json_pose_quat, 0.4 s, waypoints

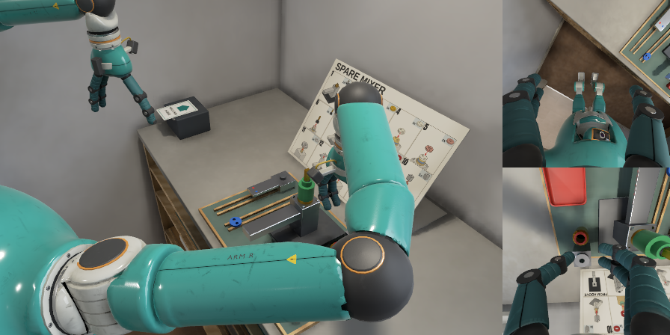R 461 -444 163, 0 0 -100, 55 83 0, 34, tips 0 -26 144, 12 26 146, -12 26 146. L 436 49 282, 0 0 -100, 0 -100 0, 126, tips 0 75 145, 12 -74 147, -12 -74 147. Base. Camera -107 -548 714, 69 37 -62, 45 -89 -3
{"right": {"position": [0.461, -0.444, 0.163], "rotation": [0.000, 0.289, 0.957, 0.001], "gripper": 0.034, "thumb": [0.000, -0.026, 0.144], "index": [0.012, 0.026, 0.146], "middle": [-0.012, 0.026, 0.146]}, "left": {"position": [0.436, 0.049, 0.282], "rotation": [0.000, 1.000, 0.000, 0.000], "gripper": 0.126, "thumb": [0.000, 0.075, 0.145], "index": [0.012, -0.074, 0.147], "middle": [-0.012, -0.074, 0.147]}, "base": [0.000, 0.000, 0.000]}

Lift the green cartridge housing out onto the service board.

{"right": {"position": [0.489, -0.390, 0.229], "gripper": 0.042, "thumb": [0.000, -0.030, 0.146], "index": [0.012, 0.029, 0.147], "middle": [-0.012, 0.029, 0.147]}, "left": {"position": [0.436, 0.049, 0.281]}}
